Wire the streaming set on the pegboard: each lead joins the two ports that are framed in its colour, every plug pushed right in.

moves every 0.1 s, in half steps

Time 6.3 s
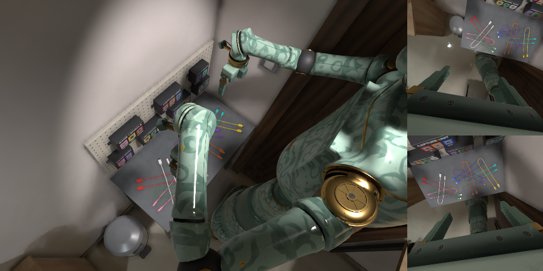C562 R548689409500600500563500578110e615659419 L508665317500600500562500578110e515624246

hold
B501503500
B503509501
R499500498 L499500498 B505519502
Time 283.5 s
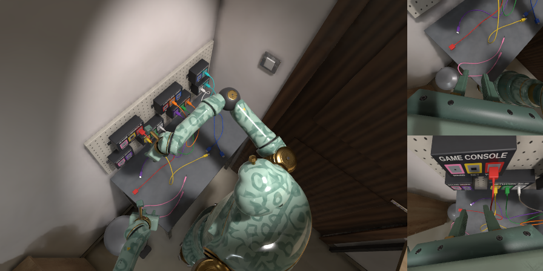C562 R469743356455586523544499590037e546693393 L471779298505587550600500490030e460711202

R466604431498440499500
R461604440500438500500
R460606446499436502500
R458608450499436502500
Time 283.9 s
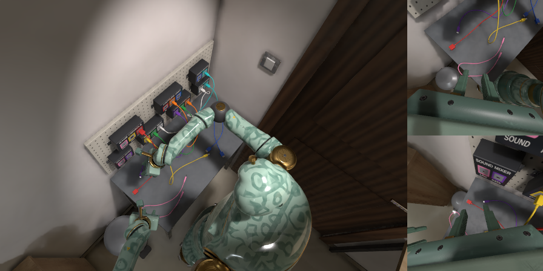C562 R460769340451587497493500600037e541714390 L471779298505587550600500490030e460711202

R457608454499438502500
R459610460499442502500
R461608468499448502500
R464604474499456502500
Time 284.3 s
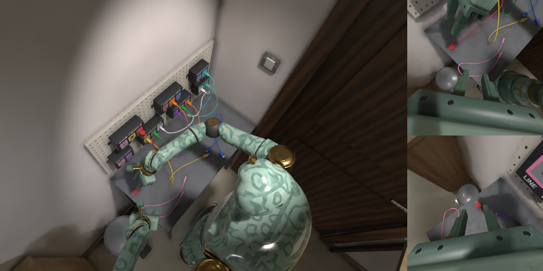C562 R451793331457587476451500587037e537732380 L471779298505587550600500490030e460711202

R471590486499470502500
R481574496501482503500
R493542500502492501500
R499514502
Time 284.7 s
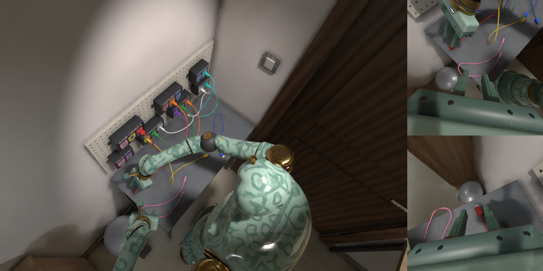C562 R447809329461587469438500578037e534742369 L471779298505587550600500490030e460711202

hold
hold
R500526504500500500497
R498548508
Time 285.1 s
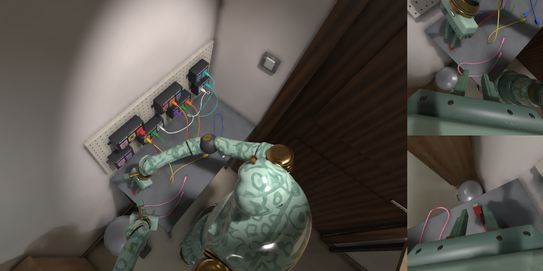C562 R447813330461587469438500578034e534743368 L471779298505587550600500490030e460711202

R497546505
R498532503
R501528503
R502528501
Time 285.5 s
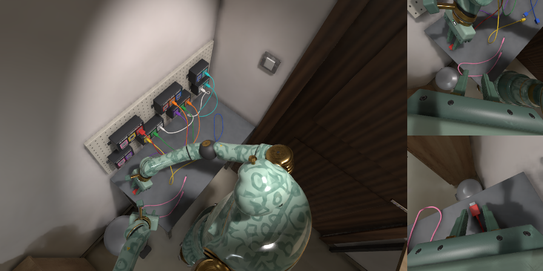C562 R447820331461587469438500578034e534747362 L471779298505587550600500490030e460711202

R500522500
R500518500
R500512500
R502508501
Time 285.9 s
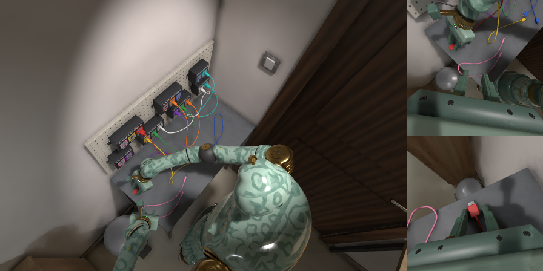C562 R446824331461587469438500578034e534749358 L471779298505587550600500490030e460711202

hold
hold
R500502500500500500466
hold
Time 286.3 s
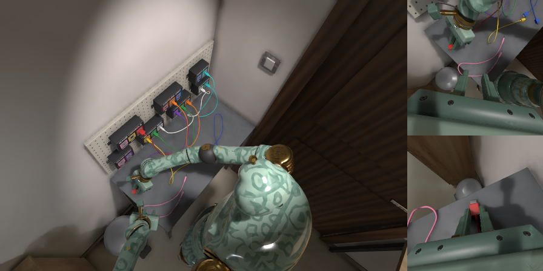C562 R446824331461587469438500578020e534749358 L471779298505587550600500490030e460711202

hold
hold
hold
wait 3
R501458491e500478539
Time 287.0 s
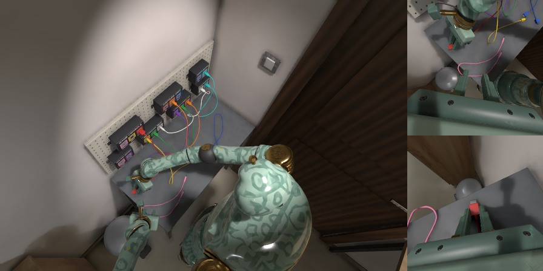C562 R446824331461587469438500578020e534749358 L471779298505587550600500490030e460711202

R504414481e500458567
R513390478e502444568
R520380477500502500500e503438562
R531376490500512500500e507428567
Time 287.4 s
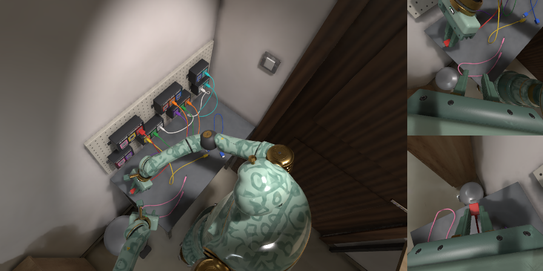C562 R448802326460587470439499579020e534738372 L471779298505587550600500490030e460711202

R538378506498524499500
R546382525499534497500
R549390538499538497500
R553398552500542500500
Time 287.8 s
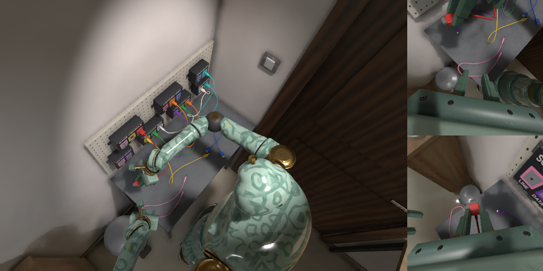C562 R457777331454586479459500591020e539721387 L471779298505587550600500490030e460711202

R557404566500546500500
R560410577499548497500
R560418584499550497500
R560426591501552498500
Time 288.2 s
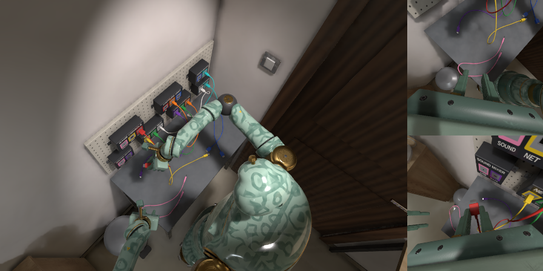C562 R470757347450586496493500600020e550705398 L471779298505587550600500490030e460711202

R562432596501550498500
R563436602501550498500
R563444606501550498500
R561450610500548500500
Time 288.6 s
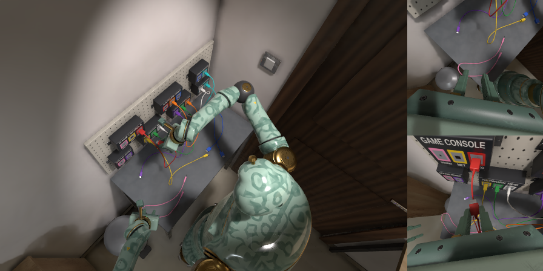C562 R483744369452587515530500595020e565693406 L471779298505587550600500490030e460711202

R555454611500544500500
R550462613501540498500
R539472611501534498500
R515486597500524500500
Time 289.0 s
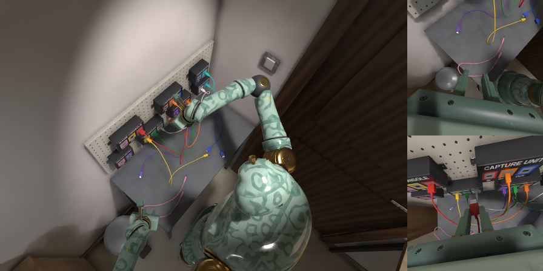C562 R493736393459587528556500583020e580689411 L471779298505587550600500490030e460711202

R497498577500516500500
R494502543
hold
hold
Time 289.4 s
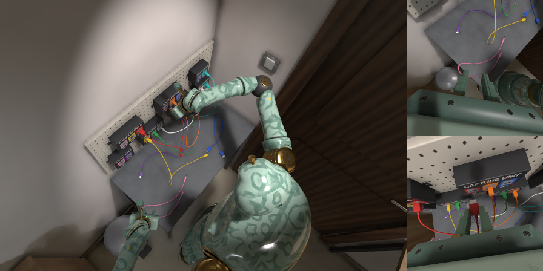C562 R492736403461587531562500578020e582690412 L471779298505587550600500490030e460711202

R503498499
hold
hold
hold
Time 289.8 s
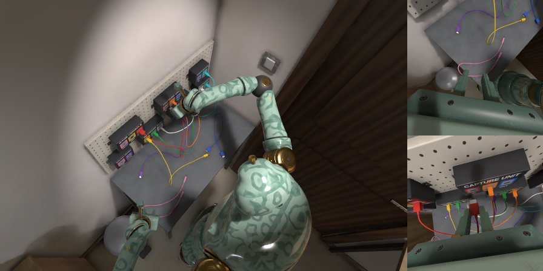C562 R493736403461587531562500578020e582690412 L471779298505587550600500490030e460711202

hold
hold
R494520506
R487538514
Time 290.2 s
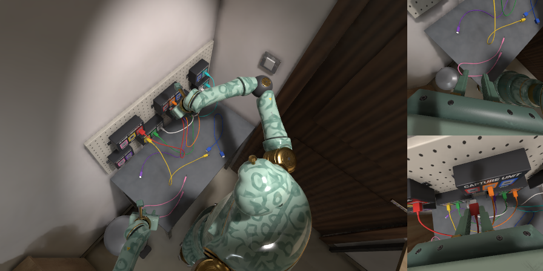C562 R492738404461587531562500578020e581691412 L471779298505587550600500490030e460711202

R484534516
R485518514
R487506511
R488500509
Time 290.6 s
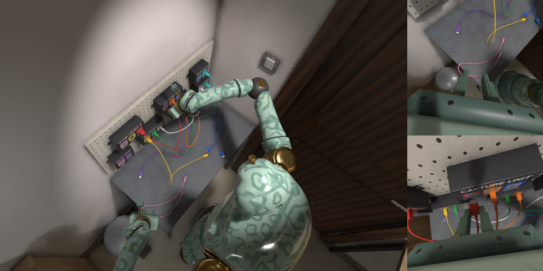C562 R489743407461587531562500578020e579695412 L471779298505587550600500490030e460711202

R491498507
R493500505
R495500504
R495498504
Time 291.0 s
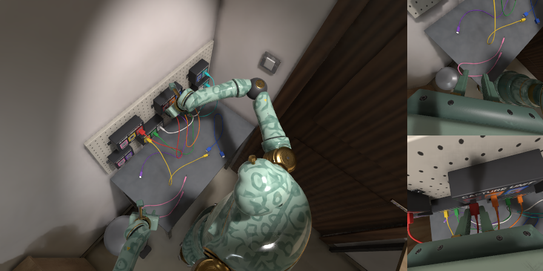C562 R487743409461587531562500578020e578695412 L471779298505587550600500490030e460711202

R494498506
R491498507
R490498508
R490500508
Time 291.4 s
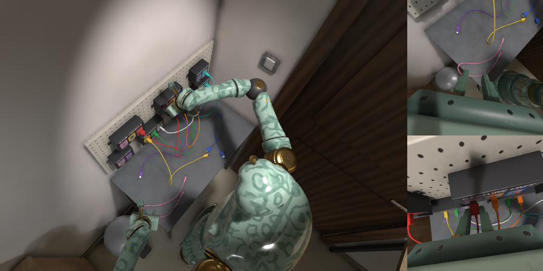C562 R486743409462587530562500578020e577695411 L471779298505587550600500490030e460711202

R490500508
R490500508
hold
hold
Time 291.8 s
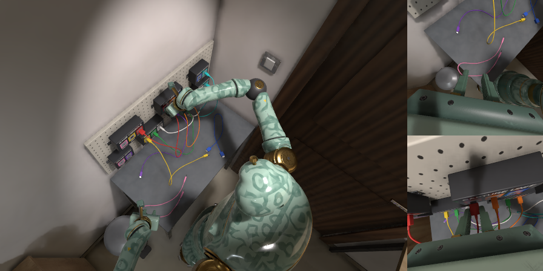C562 R486743409462587530562500578020e576695411 L471779298505587550600500490030e460711202

hold
hold
R488500509
R486500513
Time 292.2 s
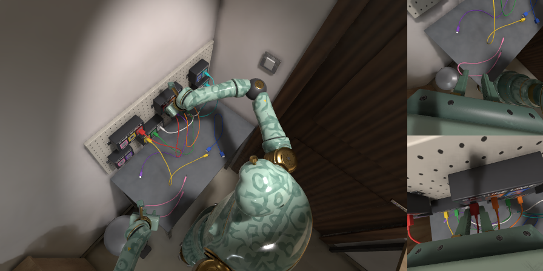C562 R486743409462588530562500578020e576695411 L471779298505587550600500490030e460711202

R482500515
R481502517504502505500
R481502517507502508500
R484502512508500510500
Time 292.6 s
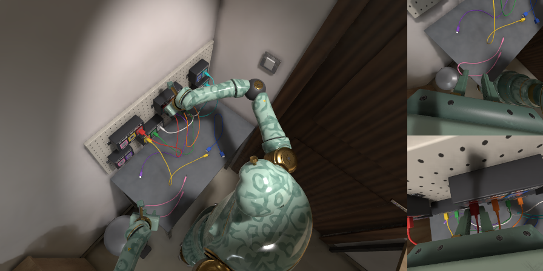C562 R485743410461587531562500578020e576695411 L471779298505587550600500490030e460711202

R487502511503500506500
R487500511499500502500
hold
hold
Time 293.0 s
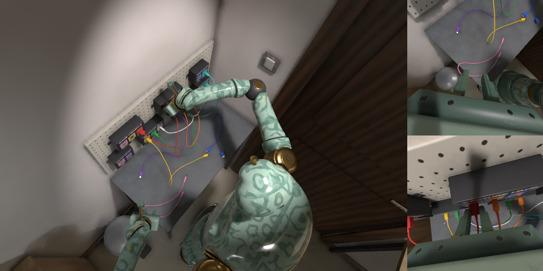C562 R485743410461587531562500578020e576696411 L471779298505587550600500490030e460711202

R491500507 L485514533
R499500502503500502510 L472528567
R499498502 L467536585500498500500
R500496500 L467538592
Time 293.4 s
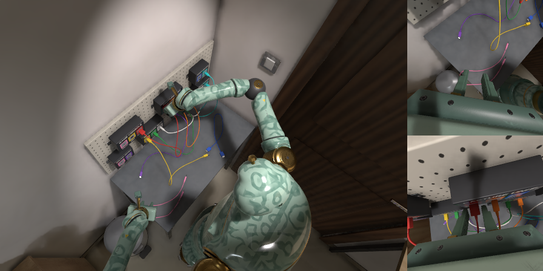C562 R485743410461586532562499578030e576695411 L466784310505587550600500491030e454712215

R513476489 L466540594
R527458478 L466540594500498500500
R546456462498496499500 L467544592
R561462443498486499500 L465548591501496503500
